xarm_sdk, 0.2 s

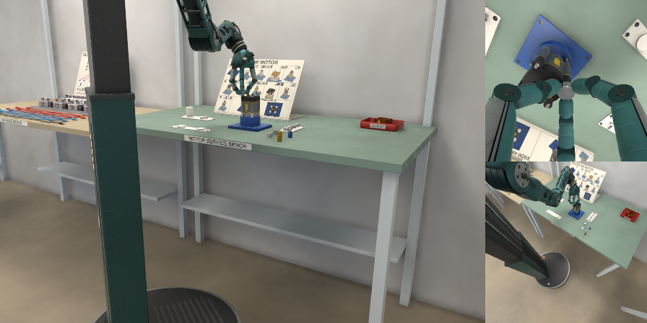R 427 334 1002, 1 0 -100, -66 75 0, 16, tips 0 -17 150, 15 8 151, -14 8 151. Base. Camera -227 -1204 1166, 38 89 -26, 92 -39 0
arm.set_servo_cartesian([426.5, 334.3, 1001.8, -179.8, 0.3, -138.3])
arm.set_gripper_position(94)
arm.move_thumb(0.0, -16.5, 150.3)
arm.move_index(14.5, 8.4, 150.8)
arm.move_middle(-14.1, 8.1, 150.8)
base.move(0.0, 0.0, 0.0)

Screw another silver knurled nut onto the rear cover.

arm.set_servo_cartesian([426.5, 334.4, 1001.5, -179.8, 0.2, -141.4])
arm.set_gripper_position(11)
arm.move_thumb(0.0, -9.2, 146.9)
arm.move_index(1.6, 1.0, 143.6)
arm.move_middle(-2.1, 1.0, 144.4)
